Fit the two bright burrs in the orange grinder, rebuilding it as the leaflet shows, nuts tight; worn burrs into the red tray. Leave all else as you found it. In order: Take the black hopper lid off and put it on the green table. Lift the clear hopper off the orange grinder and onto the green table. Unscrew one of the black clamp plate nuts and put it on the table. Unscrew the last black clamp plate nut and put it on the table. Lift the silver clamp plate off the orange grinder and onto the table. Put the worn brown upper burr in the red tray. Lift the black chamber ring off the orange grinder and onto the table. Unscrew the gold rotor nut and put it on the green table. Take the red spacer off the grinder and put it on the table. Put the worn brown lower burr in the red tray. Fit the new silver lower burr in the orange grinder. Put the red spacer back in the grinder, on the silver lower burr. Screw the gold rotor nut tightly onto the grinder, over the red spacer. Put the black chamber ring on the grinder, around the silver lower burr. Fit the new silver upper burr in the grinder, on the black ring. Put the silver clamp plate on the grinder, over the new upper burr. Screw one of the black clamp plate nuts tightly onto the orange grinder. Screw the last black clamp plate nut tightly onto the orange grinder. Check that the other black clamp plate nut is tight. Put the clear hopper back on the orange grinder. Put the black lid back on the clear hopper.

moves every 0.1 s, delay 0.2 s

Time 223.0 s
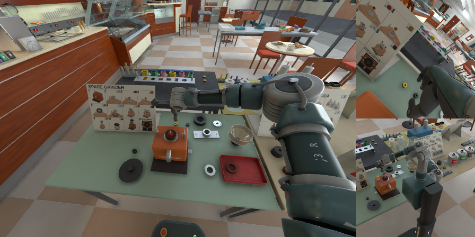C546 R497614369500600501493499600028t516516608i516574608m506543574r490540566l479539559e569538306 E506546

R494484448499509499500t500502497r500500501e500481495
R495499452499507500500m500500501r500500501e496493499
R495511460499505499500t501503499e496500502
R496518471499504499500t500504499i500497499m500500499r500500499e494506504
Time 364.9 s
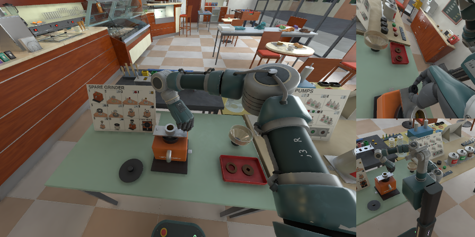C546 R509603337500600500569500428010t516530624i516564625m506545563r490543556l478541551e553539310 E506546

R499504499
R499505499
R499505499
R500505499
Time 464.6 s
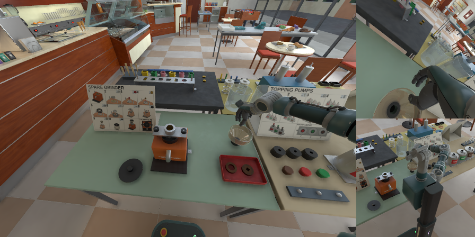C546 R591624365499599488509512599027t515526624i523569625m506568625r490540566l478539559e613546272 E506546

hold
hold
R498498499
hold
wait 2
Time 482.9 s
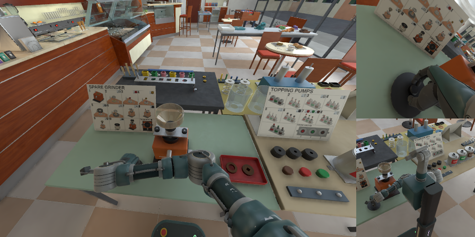C546 R442651310500600500510500600026t515526624i524566626m506567625r490540566l479539560e522605293 E506546

Rt500501500i500496499m500499500
Rt501507498i499493498m500497498r500501499l500501499
Rt502514496i498491498m500494497r500500497l501500497
R500498499t502518494i498490497m500492496
R500490500m500493497r500500497l501501497e500502498
R500480500t502518495i498488497m500492497r500500497l501501497e499500500
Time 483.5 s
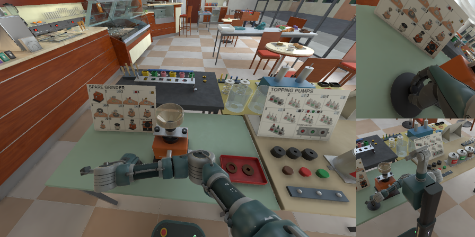C546 R442651310500600500510500600021t515527625i524563626m506563625r490540564l479539558e522605293 E506546

R502467501r500500497e499491507
R505455502r500500497l500500498e500480515
R510448505e504469521
R514447507t502519495i498489496r500501497l500500498e508458527
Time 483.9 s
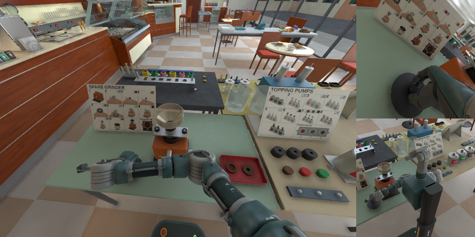C546 R442641311499600500510500599020t515527624i524562626m506563625r490540561l479540555e522601295 E506546

R517447509500499499500e512447530
R518447509e514441528
R518447508r499501498l500501499e515437523
R517447508e516435518
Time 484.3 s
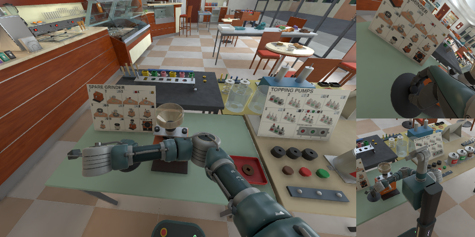C546 R448619314500600500509500600020t514527624i524562626m506563625r491541558l479540553e526582306 E506546

R517447509e518432513
R517446509r500502499l500501499
R518446509
R517447509499500499500e523423495
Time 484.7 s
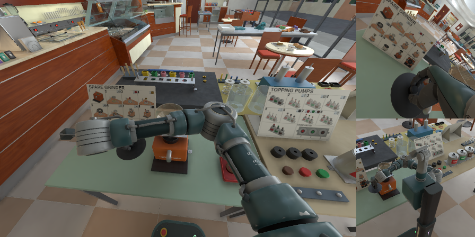C546 R455597318499600501509500600020t514527624i524562626m506563625r490541556l478541552e533557312 E506546

R518449510e526405488
R520449511e528416481
R525461513e531446481
R532472518e536468485
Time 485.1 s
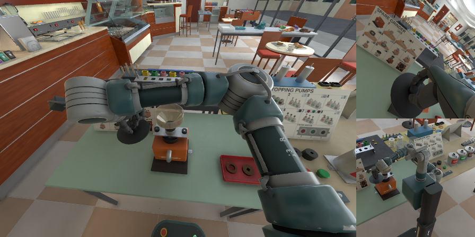C546 R462576322500600500509500600020t514527624i524562626m506563625r490543556l478542551e543527308 E506546

R540482523e542490491
R545489525e546503493
R545494525e545507493
R542497522e539508492
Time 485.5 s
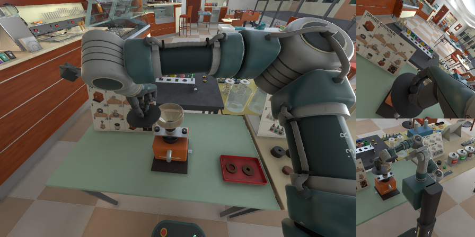C546 R476565330500600500509500600020t514527624i524562626m506563625r490543556l478542551e559520303 E506546

R531505517e529510495
R519514511e519512498
R508518505
R502517501
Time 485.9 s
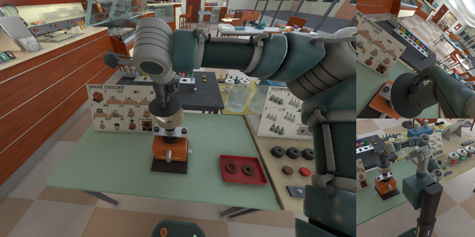C546 R491566338500600499509501600020t514527624i524562626m506563625r490543556l478542551e571523301 E506546

R500510499t504519494
hold
hold
hold
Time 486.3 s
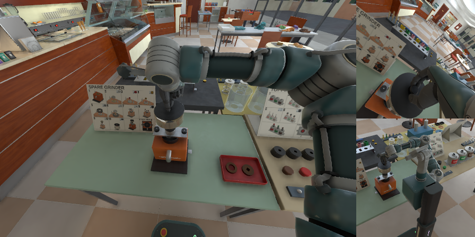C546 R493572339500600500509500600020t515527624i524562626m506563625r490543556l478542551e573526301 E506546

hold
hold
R498499499
R497499499
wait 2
